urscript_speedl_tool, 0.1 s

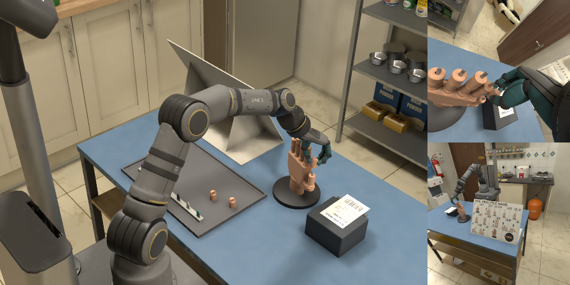R 264 939 1189, 0 100 0, 100 0 -3, 11, tips 13 28 104, 20 51 105, 6 52 105. Base. Camera 1111, 0 59 80, 100 0 0

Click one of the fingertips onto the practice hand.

speedl(in_tool([-0.002, -0.005, 0.022, -0.13, 0.05, 0.05]), a=5)
rq_move(255)
set_thumb([0.000, 0.000, 0.000])
set_index([0.000, 0.000, 0.000])
set_middle([0.000, 0.000, 0.000])
set_base([0.000, 0.000, 0.00])
